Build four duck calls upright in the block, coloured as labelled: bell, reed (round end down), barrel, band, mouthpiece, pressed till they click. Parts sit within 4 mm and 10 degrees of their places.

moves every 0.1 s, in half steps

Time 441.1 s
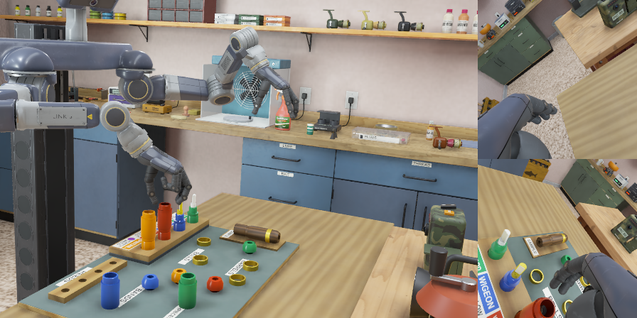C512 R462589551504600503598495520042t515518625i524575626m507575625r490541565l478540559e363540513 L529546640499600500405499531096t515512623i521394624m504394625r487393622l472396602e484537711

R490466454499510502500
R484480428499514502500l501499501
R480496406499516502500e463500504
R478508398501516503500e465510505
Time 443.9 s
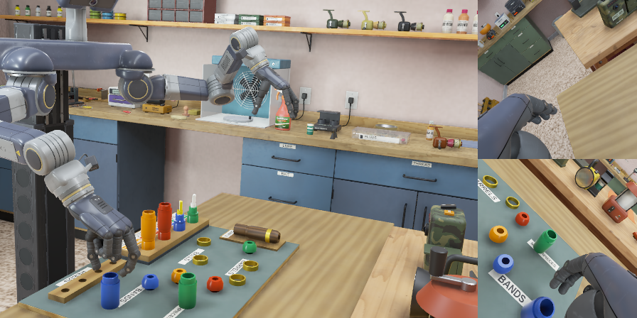C512 R448601476500600500598500478042t515518624i524575626m507575625r490541566l479539560e353548515 L529546639499600500405499531096t515512623i521394624m504394625r487393622l472396602e484537711

R498522503i500493500
R499518502t500505500i500493500m500495500
R499510502t500505500i500493500m500495500
Rt500504500i500493500m500495500
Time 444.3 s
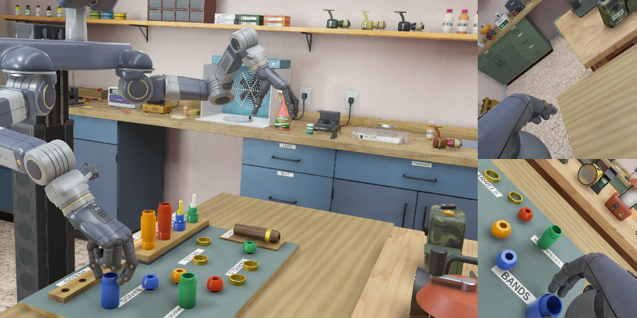C512 R448606476500600500598500478029t515524625i524567626m507570625r490541566l479539560e354551515 L529546639499600500405499531096t515512623i521394624m504394625r487393622l472396602e484537711

Rt500505500i500493500m500495500
Rt501500500i500498499m500494500
Rm500494500
Rt501503499i499496499m500499499
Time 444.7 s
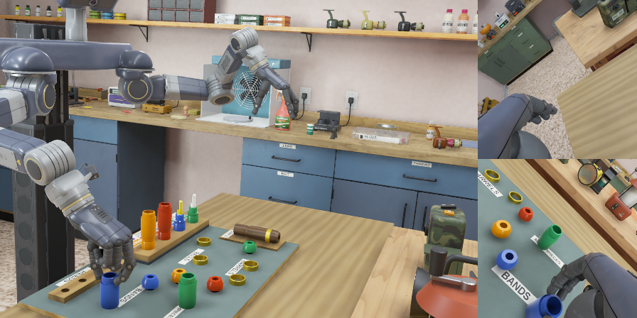C512 R448606476500600500598500478025t515524625i524563626m507564626r490541566l479539560e353551516 L529546640499600500405499531096t515512623i521394624m504394625r487393622l472396602e484537711

Rt501515497i499491499m499497498r500500499l500500499
Rt501525493i498487497m499493496r500500497l500500497
Rt502527492i498487496m499490496l501500497
Ri497486495m500488495r500500497
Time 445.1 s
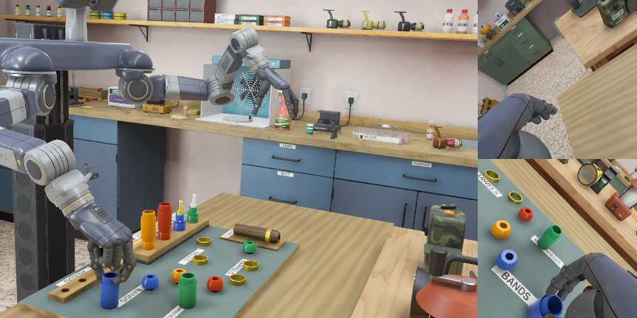C512 R448605476500600500598500478020t513528624i525562626m506564625r490541563l479539557e353551516 L529546640499600500405499531096t515512623i521394624m504394625r487393622l472396602e484537711

R499496502i497485495r500500497l501501497
R499482502500498500500t505525491i497485494m500488495
R498462506501494498500t505526491r500500497e501478496
R502434521501490498500r500500497l500500498
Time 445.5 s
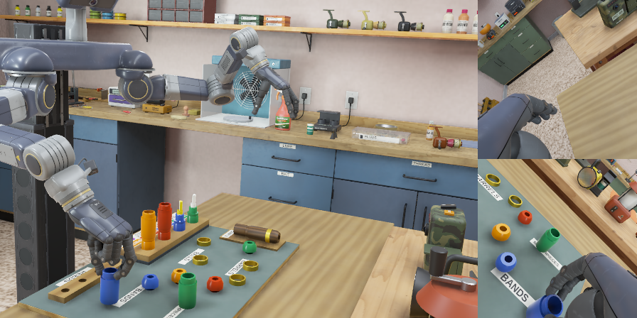C512 R448602476500600501598500480020t513528624i525561626m507564625r490541560l479540555e353549515 L529546639499600500405499531096t515512623i521394624m504394625r487393622l472396602e484537711

R506414538500488500500
R513416560500486500500t506526491r500501497l500500498
R516430576500486500500e497460498
R518444587500486500500e496466499
